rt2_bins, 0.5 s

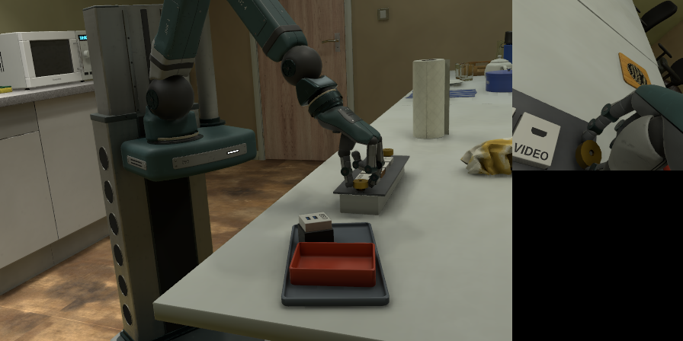R 583 103 59, 0 0 -100, 99 16 0, 7, tips 5 30 124, 26 61 125, 7 44 70. Base. Camera 1216 -566 318, -80 55 -24, 58 81 -8

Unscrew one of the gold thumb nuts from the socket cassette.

0 128 128 128 128 128 128 233 122 118 129 134 137 131 128 128 128 128 128 128
